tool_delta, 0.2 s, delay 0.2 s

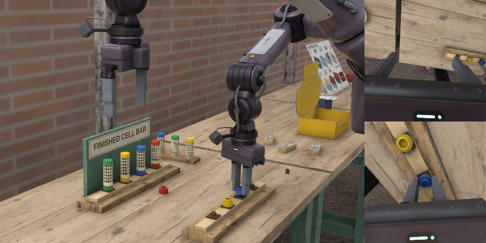R 161 493 1320, 0 100 0, -62 0 79, 24. L -106 227 1062, 0 100 0, 42 0 91, 110. Base. Camera 549, 1 24 97, 100 -2 0

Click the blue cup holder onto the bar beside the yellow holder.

R499500516500500500476 L499500500 B500500500
